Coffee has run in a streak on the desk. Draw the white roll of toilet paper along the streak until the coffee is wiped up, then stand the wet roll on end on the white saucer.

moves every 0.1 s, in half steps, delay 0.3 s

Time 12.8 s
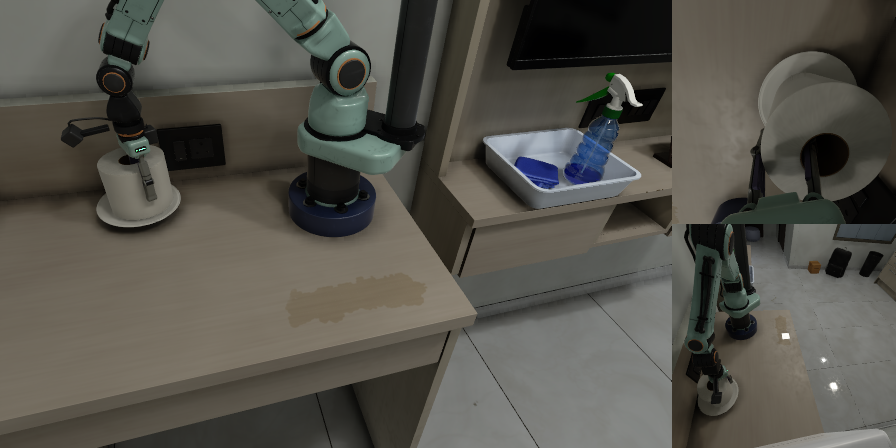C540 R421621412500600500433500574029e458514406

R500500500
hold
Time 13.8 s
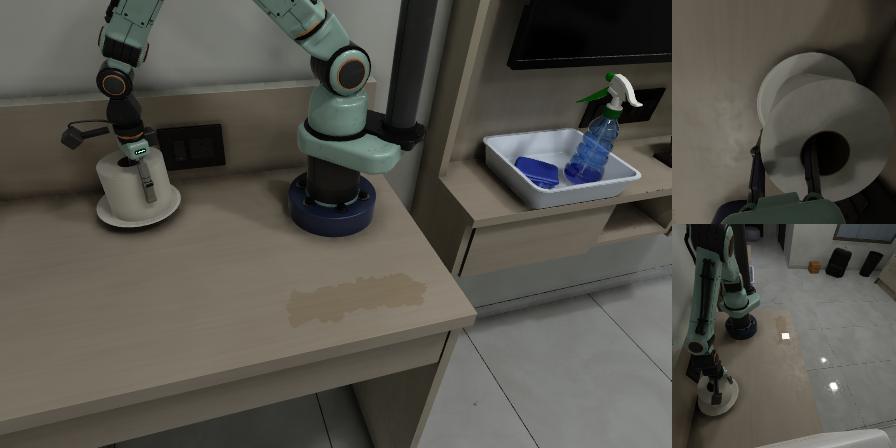C540 R421621412500600500433500574040e458515406

R500498500
R500484500
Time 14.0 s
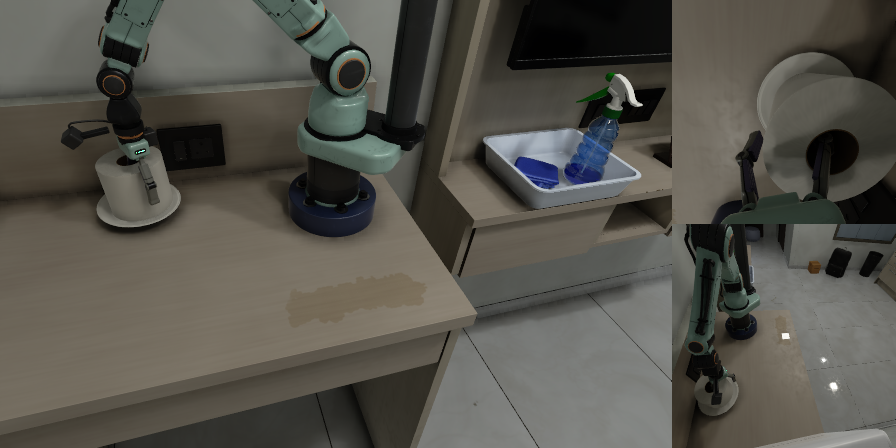C540 R421621412500600500433500574058e457515406

R500464500
R502436500
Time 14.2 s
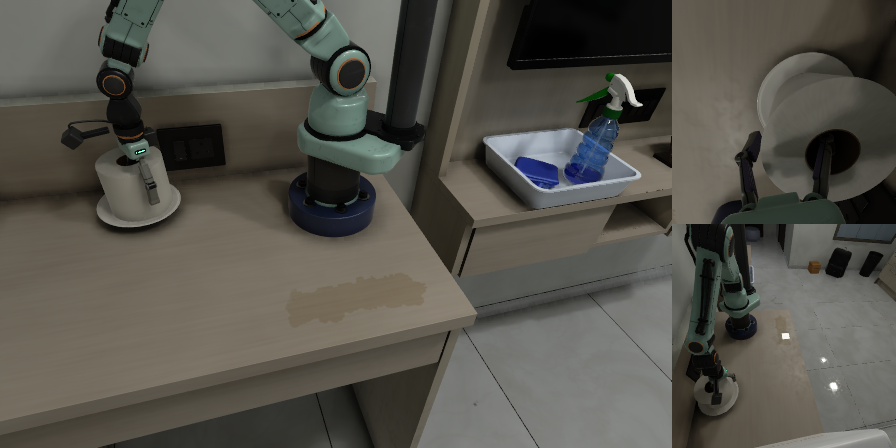C540 R421621412500600500433500574058e458515406

R502412500
R505394497
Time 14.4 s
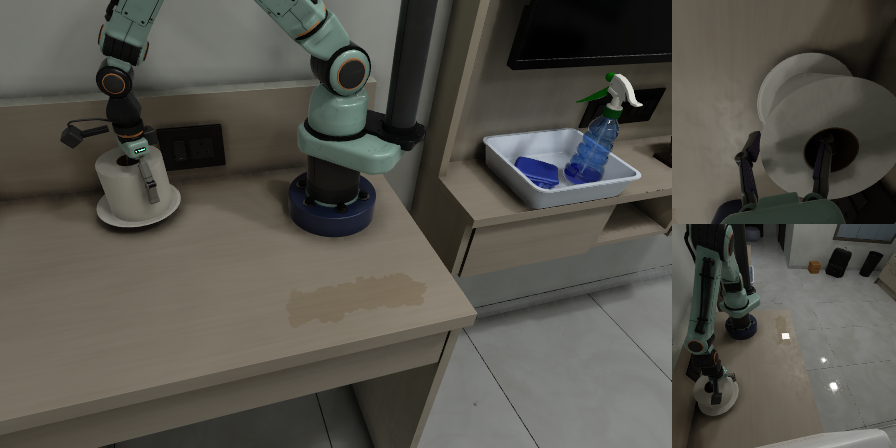C540 R421620412500600500433500574058e458514406

R508388492
R521398476
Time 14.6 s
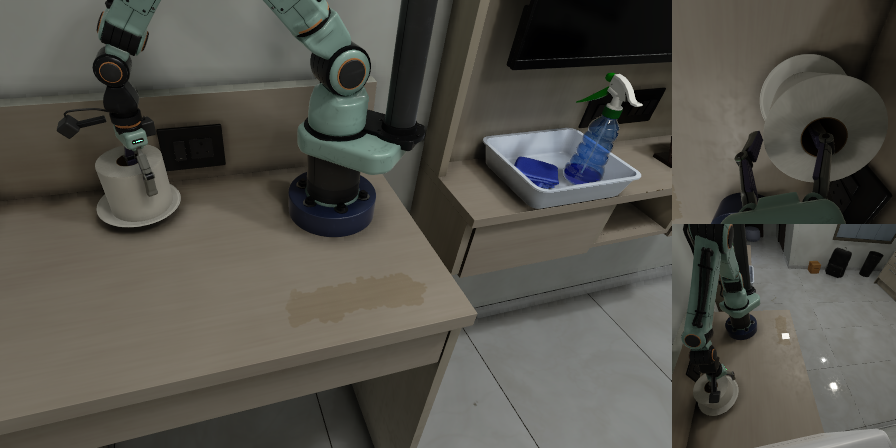C540 R421615412500600500433500574058e460512407

R534414461
R539438456
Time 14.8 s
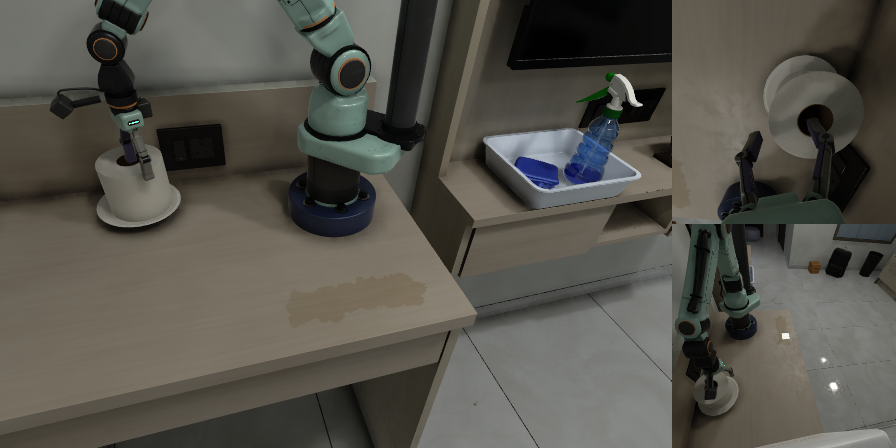C540 R421606412500600500433499574058e466507409

R534456461
R523474474
